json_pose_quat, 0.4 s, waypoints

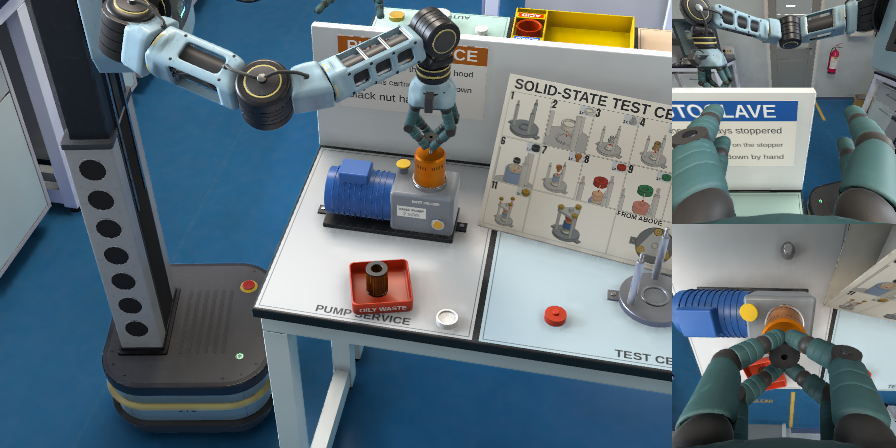R 593 -249 1012, -1 0 -100, 98 -19 -1, 0, tips 19 -6 129, 19 8 129, -19 7 129, -19 -7 129. L 441 110 1093, -22 -97 -11, -98 22 -1, 112, tips 19 66 131, 19 -66 131, -19 -66 131, -19 66 131. Base. Camera 503 -1634 2050, -5 74 -67, 100 3 -5
{"right": {"position": [0.593, -0.249, 1.012], "rotation": [0.002, -0.770, -0.638, 0.002], "gripper": 0.000, "thumb": [0.019, -0.006, 0.129], "index": [0.019, 0.008, 0.129], "middle": [-0.019, 0.007, 0.129], "ring": [-0.019, -0.007, 0.129]}, "left": {"position": [0.441, 0.110, 1.093], "rotation": [0.521, 0.463, -0.582, 0.419], "gripper": 0.112, "thumb": [0.019, 0.066, 0.131], "index": [0.019, -0.066, 0.131], "middle": [-0.019, -0.066, 0.131], "ring": [-0.019, 0.066, 0.131]}, "base": [0.000, 0.000, 0.000]}

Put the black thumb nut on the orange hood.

{"right": {"position": [0.593, -0.249, 1.004], "rotation": [0.001, -0.655, -0.756, 0.002], "thumb": [0.018, 0.005, 0.123], "index": [0.019, -0.009, 0.119], "middle": [-0.019, -0.011, 0.120], "ring": [-0.019, 0.010, 0.119]}, "left": {"rotation": [0.520, 0.463, -0.582, 0.420]}}
